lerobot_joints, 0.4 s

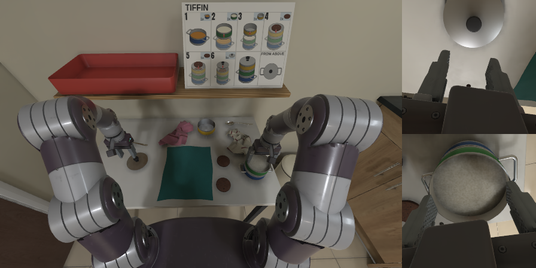R joints 14 13 17 111 0 38 -13, 393 -269 110, 0 0 -100, -1 -100 0, 94. L joints 23 19 18 98 0 46 -23, 419 343 115, -1 -1 -100, 0 -100 0, 50. Torso joints 577. Base. Head 0 48. Camera 21 0 702, 67 0 -74, 0 -100 0
{"right_j1.pos": 13.6, "right_j2.pos": 12.9, "right_j3.pos": 17.3, "right_j4.pos": 111.5, "right_j5.pos": -0.3, "right_j6.pos": 38.2, "right_j7.pos": -12.8, "right_grip.pos": 100, "left_j1.pos": 23.3, "left_j2.pos": 19.4, "left_j3.pos": 17.6, "left_j4.pos": 98.1, "left_j5.pos": 0.1, "left_j6.pos": 45.5, "left_j7.pos": -23.3, "left_grip.pos": 53, "t1.pos": 577.3, "forward.pos": 0.0, "left.pos": 0.0, "turn_left.pos": 0.0, "pan.pos": -0.1, "tilt.pos": 48.0}

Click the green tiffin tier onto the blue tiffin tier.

{"right_j1.pos": 13.7, "right_j2.pos": 13.4, "right_j3.pos": 17.6, "right_j4.pos": 111.4, "right_j5.pos": -0.2, "right_j6.pos": 37.4, "right_j7.pos": -12.9, "right_grip.pos": 100, "left_j1.pos": 23.3, "left_j2.pos": 19.4, "left_j3.pos": 17.6, "left_j4.pos": 98.0, "left_j5.pos": 0.1, "left_j6.pos": 45.6, "left_j7.pos": -23.3, "left_grip.pos": 53, "t1.pos": 577.3, "forward.pos": -0.1, "left.pos": 0.1, "turn_left.pos": 0.0, "pan.pos": -0.1, "tilt.pos": 48.0}
